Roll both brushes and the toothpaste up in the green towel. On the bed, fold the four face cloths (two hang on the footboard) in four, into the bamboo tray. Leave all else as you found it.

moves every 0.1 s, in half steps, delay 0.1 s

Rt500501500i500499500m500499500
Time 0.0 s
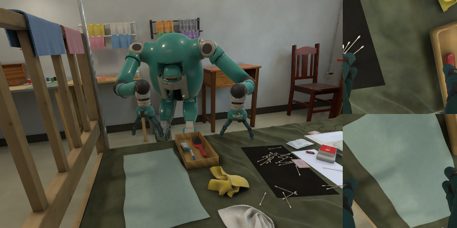C518 R464595477500600501598500480126t500425646i512574647m488574647e422547537 L576606480500600500402500520126t500575645i512426647m488426647e610553546

R507502505t500509500i500491500m500491500
R518504515500496500500t500512500i500488500m500488500
R535506529500494500500t500511500i500489500m500489500
R549508541500492500500t500508499i500490499m500490499
R558510548500490500500t500506500i500489500m500489500
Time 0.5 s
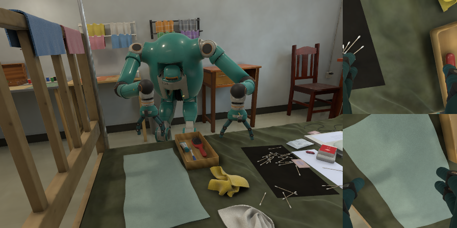C518 R471596483500600501599500484103t500439646i512559647m488559647e424550539 L576606480500600500402500520126t500575645i512426647m488426647e610553546

R560510552500488500500t500506500i500489500m500489500
R560510552500488500500t500506500i500488500m500488500
R560510550500488500500t500507500i500489500m500489500e515508504
R560510550500490500500t500508500i500489500m500489500e514502498
R560508550500490500500t500508500i500488500m500488500e518502499
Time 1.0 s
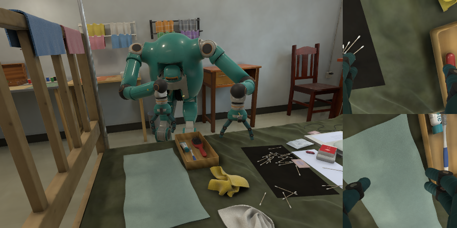C518 R485598495500600500600500494080t500447646i512544647m488544647e428553541 L576606480500600500402500520126t500575645i512426647m488426647e610553546

R560510552500488500500t500509500i500495500m500495500e519498495
R560510550500488500500t500509500i500495500m500495500e522500497
R560510550502490498500t500509500i500496500m500496500e531508504
R560510550500490498500i500499500m500499500
R560510552500488500500t500508499i500492499m500492499
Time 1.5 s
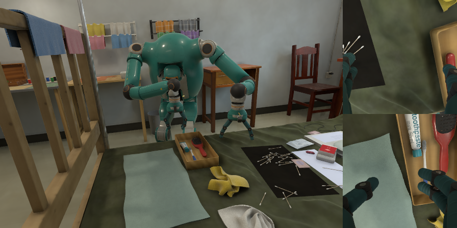C518 R501601509500600500600500504057t500460646i512534647m488534647e434554541 L576606480500600500402500520126t500575645i512426647m488426647e610553546

R560510552500488500500t500503500i500499500m500499500
R555510546500490500500t500508499i500494499m500494499
R551510543500492500500t500501500i500502500m500502500
R540508537500494500500
R528506526500494500500
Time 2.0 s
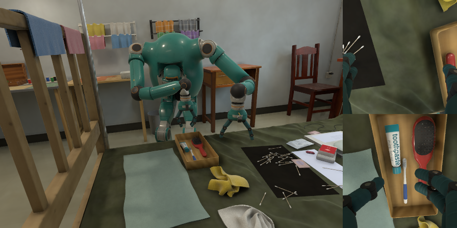C518 R516604522500600500599500513046t500467645i512531646m488531646e445557543 L576606480500600500402500520126t500575645i512426647m488426647e610553546

R516502514
R507500505
hold
hold
R502502484t500505500i500495500m500495500
R503508465t500510500
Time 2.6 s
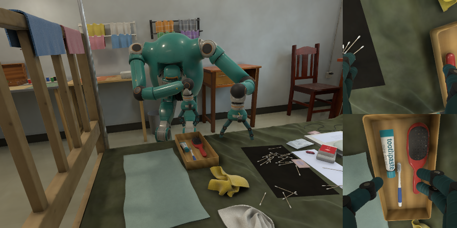C518 R519604525500600500599500515049t500466645i512533646m488533646e449557544 L575606480500600500402500520126t500575645i512426647m488426647e610553546

R506514447502502500500t500505500i500495500m500495500
R509522434t500505500i500495500m500495500
R507528434500502500500t500503500i500495500m500495500
R505534441498502500500t500501500i500499500m500499500
R505538449498502498500t500508498i500495499m500495499
